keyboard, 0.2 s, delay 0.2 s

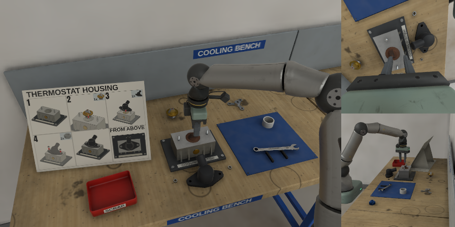R 83 669 679, 0 100 -1, 5 -1 -100, 30. Camera 1657, -1 66 75, 100 1 0

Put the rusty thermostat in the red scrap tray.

> w2 q2
